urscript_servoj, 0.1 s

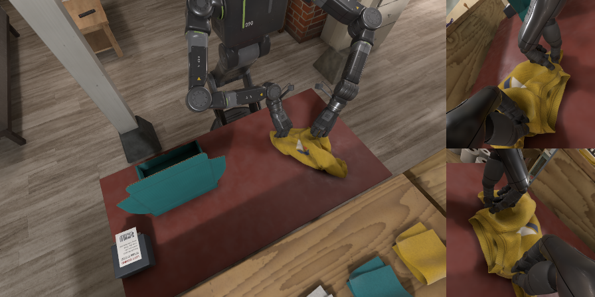R joints 52 27 -90 107 16 -76 81, 410 -33 29, 0 0 -100, 99 13 0, 0, tips 14 40 125, 22 49 125, 3 50 125, -13 47 121, -28 49 109. L joints 63 37 -90 84 86 -38 -25, 481 96 39, -1 0 -100, -40 92 0, 0, tips 15 -40 125, 21 -52 126, 5 -50 125, -13 -47 122, -28 -49 109. Torso joints 374. Base. Camera 826 -492 932, -45 17 -88, 44 90 -5
servoj([0.9045, 0.4738, -1.5626, 1.8612, 0.2723, -1.3192, 1.4080]) # right
rq_move(255) # right
set_thumb([0.014, 0.040, 0.125]) # right
set_index([0.022, 0.049, 0.125]) # right
set_middle([0.003, 0.050, 0.125]) # right
set_ring([-0.013, 0.047, 0.121]) # right
set_little([-0.028, 0.049, 0.109]) # right
servoj([1.1072, 0.6496, -1.5664, 1.4737, 1.4936, -0.6582, -0.4424]) # left
rq_move(255) # left
set_thumb([0.015, -0.040, 0.125]) # left
set_index([0.021, -0.052, 0.126]) # left
set_middle([0.005, -0.050, 0.125]) # left
set_ring([-0.013, -0.047, 0.122]) # left
set_little([-0.028, -0.049, 0.109]) # left
set_torso([0.374])
set_base([0.000, 0.000, 0.0000])

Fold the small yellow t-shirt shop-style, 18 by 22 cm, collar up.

servoj([0.9363, 0.4934, -1.5318, 1.9267, 0.3167, -1.3730, 1.3891]) # right
set_thumb([0.020, 0.076, 0.106]) # right
set_index([0.018, 0.029, 0.115]) # right
set_middle([0.005, 0.039, 0.120]) # right
set_ring([-0.013, 0.047, 0.122]) # right
set_little([-0.027, 0.050, 0.109]) # right
servoj([1.1539, 0.7115, -1.5718, 1.6314, 1.2834, -0.6679, -0.0871]) # left
set_thumb([0.020, -0.077, 0.105]) # left
set_index([0.019, -0.031, 0.116]) # left
set_middle([0.005, -0.042, 0.120]) # left
set_ring([-0.013, -0.048, 0.122]) # left
set_little([-0.028, -0.050, 0.109]) # left
set_torso([0.376])
set_base([0.000, 0.000, 0.0003])
